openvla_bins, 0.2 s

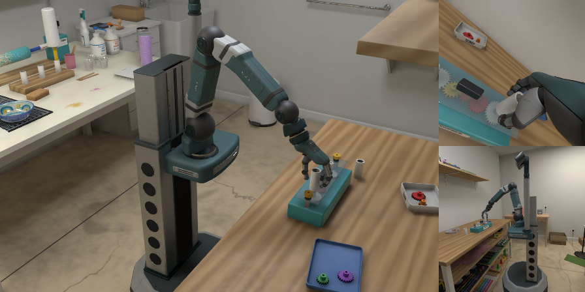R 306 107 1460, 1 88 48, 75 31 -58, 44, tips 15 17 124, 24 76 125, 6 76 125. Base. Camera 925, 0 -88 -48

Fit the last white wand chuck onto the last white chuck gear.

127 119 123 128 128 128 117 128 128 128 128 128 128 128 128 128 128 128 128
